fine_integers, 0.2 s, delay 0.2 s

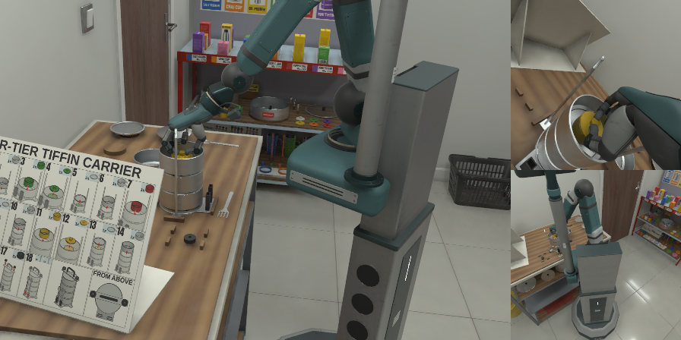R 360 319 1049, 5 7 -100, 72 69 9, 3, tips 18 34 106, 19 59 108, 6 43 65. Base. Camera -460 1215 1620, 50 -74 -45, -81 -58 6
36006,31949,104871,12270,28656,1408,275,1791,3362,10555,1856,5935,10842,647,4339,6491,0,0,0

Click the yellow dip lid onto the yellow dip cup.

36002,31953,104574,12271,28658,1399,26,1844,3522,10528,1915,5544,10672,644,4340,6481,4,4,-4
